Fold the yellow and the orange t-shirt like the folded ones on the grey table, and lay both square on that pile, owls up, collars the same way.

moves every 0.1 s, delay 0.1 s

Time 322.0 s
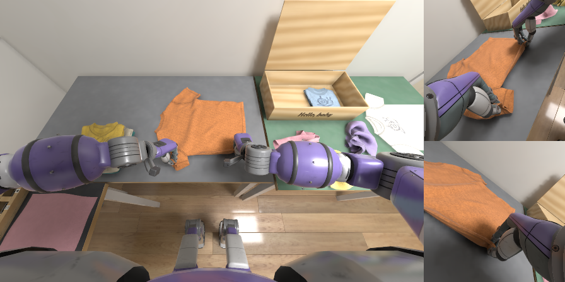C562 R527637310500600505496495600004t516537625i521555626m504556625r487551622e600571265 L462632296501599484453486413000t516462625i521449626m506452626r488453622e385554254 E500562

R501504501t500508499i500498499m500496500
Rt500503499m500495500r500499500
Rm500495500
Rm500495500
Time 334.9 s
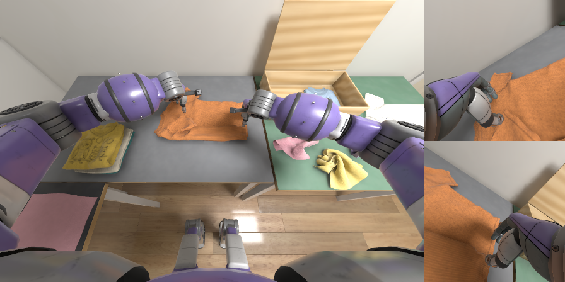C562 R536626343499600496511504599036t515521624i521572626m504573625r487573622e595563278 L469621358500600500518500402036t515479624i521428626m504427626r487427622e414559287 E500562

R500491501502493500500
R500492501502494500500
R500493501501495500500
hold
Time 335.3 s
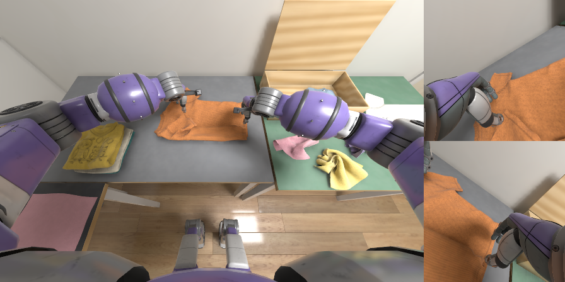C562 R536623344500600500501500600036t515521624i521572626m504573625r487573622e598561277 L469621358500600500518500402036t515479624i521428626m504427626r487427622e414559286 E500562

hold
hold
L502499493500501500500
L503499486499502500500
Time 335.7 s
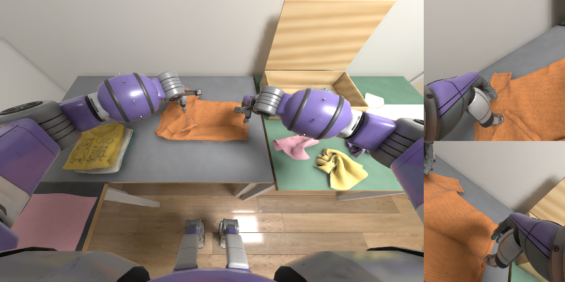C562 R536622344500600500500500600036t515521624i521572626m504573625r487573622e598560277 L469621357500600500517500402036t515479624i521428626m504427626r487427622e415559286 E500562

L504499479498503500500
L504499475497503500500
L505499474497503499500
L506499473497503499500
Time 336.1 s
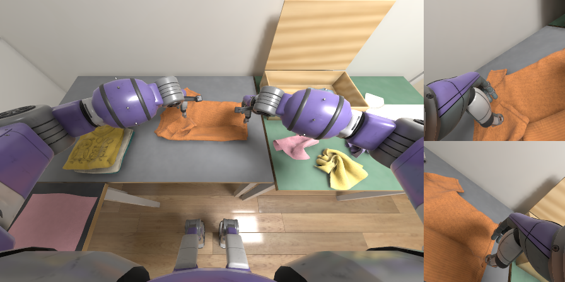C562 R536622344500600500500500600036t515521624i521572626m504573625r487573622e598560277 L471620348500600497513497401036t515479624i521428626m504427626r487427622e411559284 E500562

L506500471496504500500e491498495
L506500471496504500500e492497495
L505500474496504500500
L505501475496504499500
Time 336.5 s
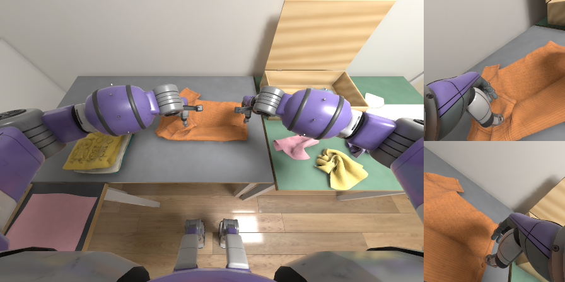C562 R536622344500600500500500600036t515521624i521572626m504573625r487573622e598560277 L473620337500600493508493401036t515479624i521428626m504427626r487427622e408559282 E500562

L505507477495504500500
L505511480496504500500
L505517482496503500500
L503520485496502500500
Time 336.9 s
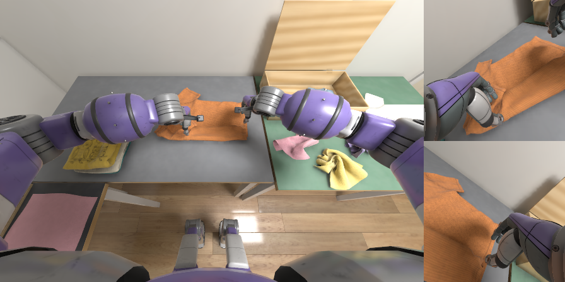C562 R536622344500600500500500600036t515521624i521572626m504573625r487573622e598560277 L475623327500599487503487401036t515479624i521428626m504427626r487427622e407561279 E500562

L502520489497502500500
L502517492498502500500
L502511499
L502508505
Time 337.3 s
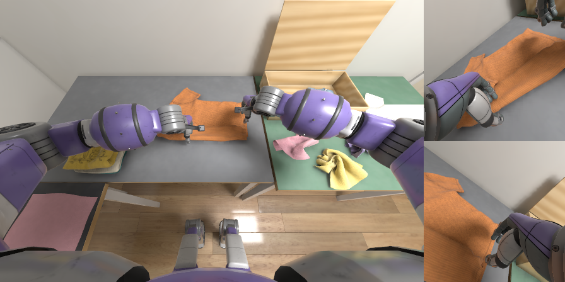C562 R536622344500600500500500600036t515521624i521572626m504573625r487573622e598560277 L476630323500599483500483401036t515479624i521428626m504427626r487427622e407564277 E500562

L502506511e505499506
L503505513
L502504515
L502503516
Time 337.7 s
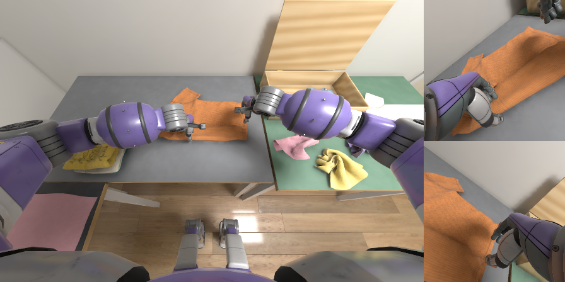C562 R536622344500600500500500600036t515521624i521572626m504573625r487573622e598560276 L477633327500599483500483401036t515479624i521428626m504427626r487427622e409564279 E500562

L503502519
L502501520
L502501521
L501501522
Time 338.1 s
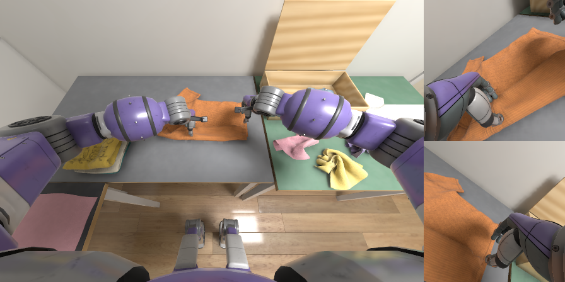C562 R536622344500600500500500600036t515521624i521572626m504573625r487573622e598560277 L478634335500599483500483401036t515479624i521428626m504427626r487427622e413564282 E500562

L501499523
L500497523
L500496521501501500500e507493509
L500496517502502499500
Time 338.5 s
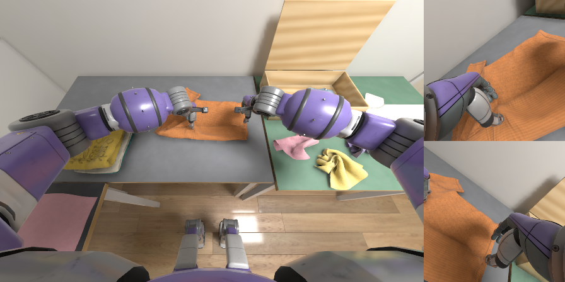C562 R536622344500600500500500600036t515521624i521572626m504573625r487573622e598560277 L478633344500599483500483401036t515479624i521428626m504427626r487427622e417564285 E500562

L499493514504504499500
L498490511505505500500
L496487510505505500500
L495486508505505500500
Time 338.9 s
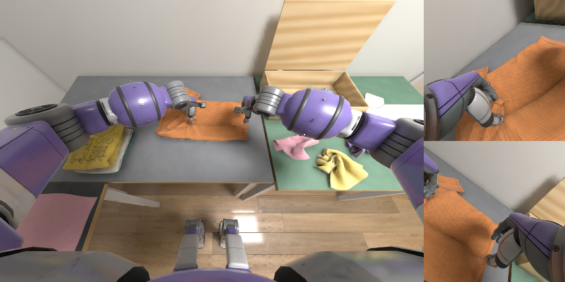C562 R536622344500600500500500600036t515521624i521572626m504573625r487573622e598560277 L478630350499599488494488401036t515479624i521428626m504427626r487427622e418561287 E500562

L495486505505504500500
L496485503504504499500
L496487502503504499500
L497489501503503500500
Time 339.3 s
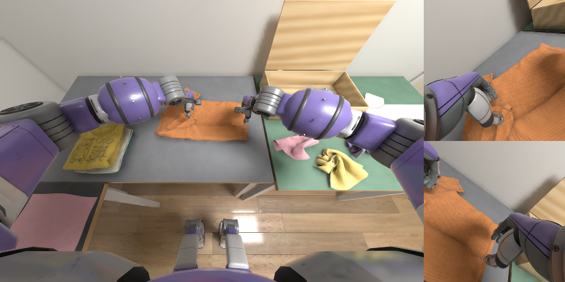C562 R536622344500600500500500600036t515521624i521572626m504573625r487573622e598560277 L476624352500600494488494401036t515479624i521428626m504427626r487427622e414559286 E500562

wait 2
L500500500
hold
R499500499 L500500499
R497500497499499500500 L501500494499500500500
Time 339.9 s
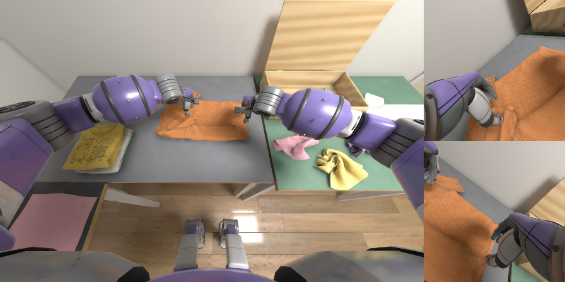C562 R536622344500600500500500600036t515521624i521572626m504573625r487573622e598560277 L475622353499600497486497401036t515479624i521428626m504427626r487427622e412558286 E500562

R494501493498498500500 L503501487498501500500
R492502491496498499500 L504501482497501500500
R491504489495498499500 L504503479496501501500
R490505489494497500500 L504505477495501501500e496499498
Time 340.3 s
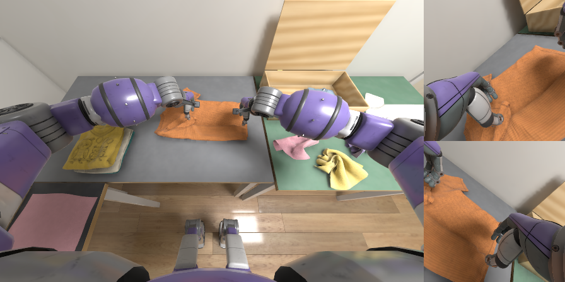C562 R534623341500600496498504600036t515521624i521572626m504573625r487573622e597560277 L476622347499600494485494401036t515479624i521428626m504427626r487427622e411558285 E500562

R490508488493497500500 L504507477495501501500
R491509489493497500500e495499505 L504507479495501501500
R492510489493496500500 L504509481495501500500
R494511490495497500500 L503510484496501500500
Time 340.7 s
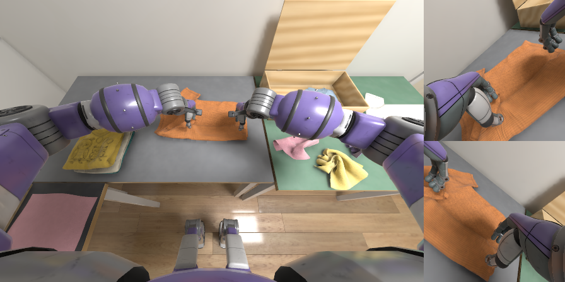C562 R530626336501599486493514599036t515521624i521572626m504573625r487573622e595561279 L478625338497599487484487402036t515479624i521428626m504427626r487427622e410559284 E500562

R495513491 L502512486496501501500
R497514492499500500500 L502514489
R498515493 L502517491
R499514495 L501517494
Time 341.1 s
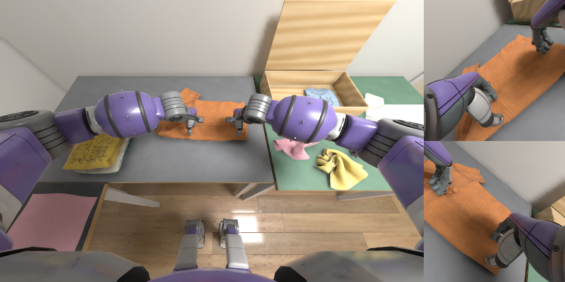C562 R528631332501598483491517598036t515521624i521572626m504573625r487573622e594563278 L479630332497598483483482403036t515479624i521428626m504427626r487427622e410561282 E500562

R499512496 L501514496
R499507496 L501509496
R499502496 L502503495
R500500494 L502500493
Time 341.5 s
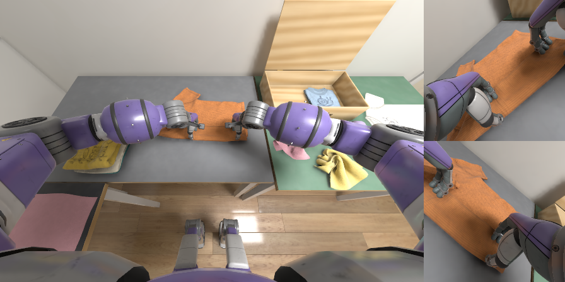C562 R528635330501599483492517598036t515521624i521572626m504573625r487573622e593565277 L479635330497598483483483403036t515479624i521428626m504427626r487427622e411564281 E500562

R500500492 L502500492
R501500491 L502500492
R500500491 L503500492
R500500493 L503500493
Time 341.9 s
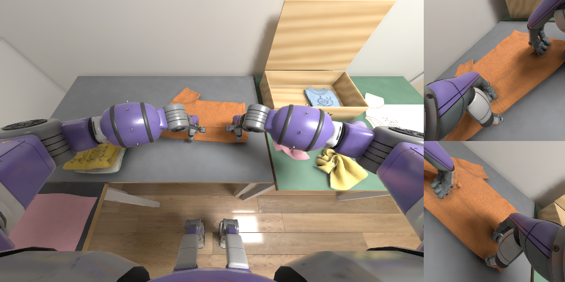C562 R528635327501599483492517598036t515521624i521573626m504573625r487573622e594565276 L480635327497598483483483403036t515479624i521428626m504427626r487427622e411564280 E500562

R500499495 L502499495
R500494497 L501493497
R500487500 L500487500e497492503
R500481503502500500500 L500481504502502499500e495489504
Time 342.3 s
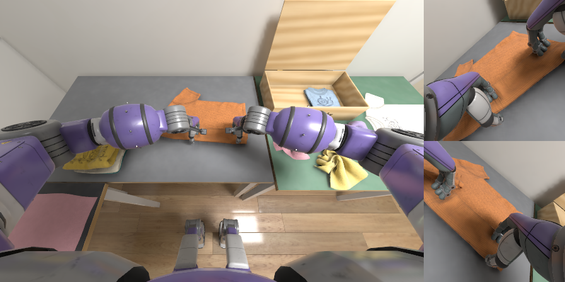C562 R528634325501599483492517598036t515521624i521573626m504573625r487573622e595565275 L481633325497598483483483403036t515479624i521428626m504427626r487427622e410565280 E500562

R501479506504501500500 L499480506504503499500
R503481510505502500500 L496481510505504499500
R504482515506502500500e504491503 L493482514506505498500
R505486517506502500500 L493487516506505498500
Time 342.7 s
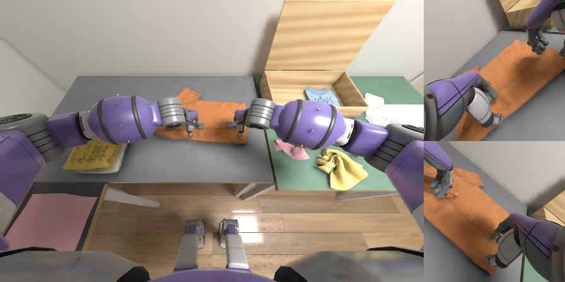C562 R529625329501599488493512599036t515521624i521573626m504573625r487573622e597563276 L480625329497599489478489403036t515479624i521428626m504427626r487427622e408561280 E500562

R505490516506501501500 L493490516505504499500
R503495510 L496495510503502500500
hold
hold
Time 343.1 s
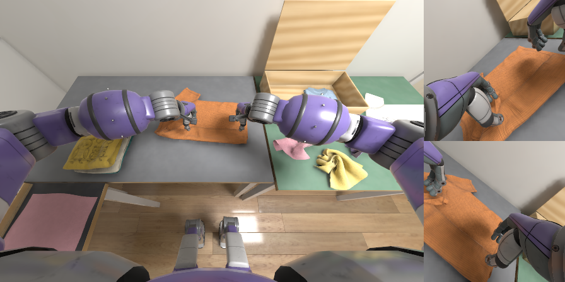C562 R530622334500600495494505600036t515521624i521573626m504573625r487573622e598561276 L478622334498600495474495404036t515479624i521428626m504427626r487427622e405558280 E500562

hold
B501500500
B510500500
B525500500
B539500500
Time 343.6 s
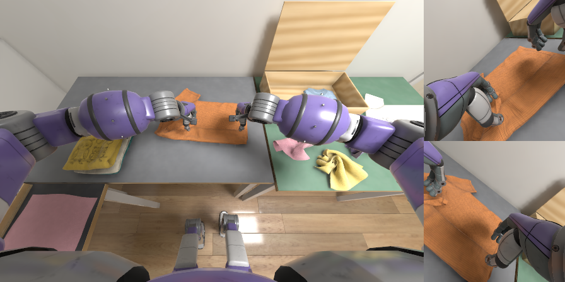C562 R530622335500600495494505600036t515521624i521573626m504573625r487573622e598561277 L478622334498600495474495404036t515479624i521428626m504427626r487427622e405558280 E500562

B546499500
B542499500
B530500500
L500498497
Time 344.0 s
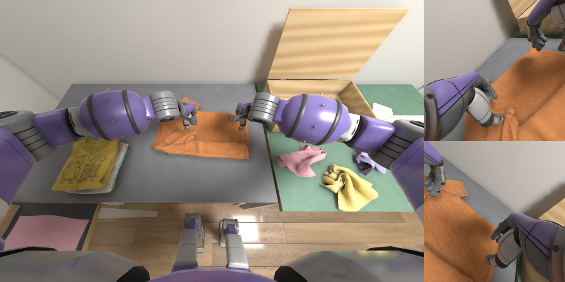C562 R530622334500600494494506600036t515521624i521573626m504573625r487573622e598561273 L478622333498600495474494404036t515479624i521428626m504427626r487427622e405558277 E500562

hold
hold
hold
hold
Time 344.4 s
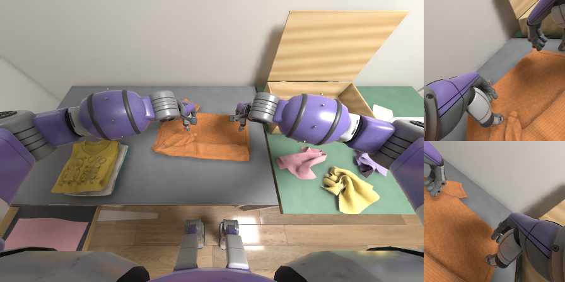C562 R530622334500600495494505600036t515521624i521573626m504573625r487573622e598561277 L478622334498600495474495404036t515479624i521428626m504427626r487427622e405558281 E500562

hold
hold
hold
hold
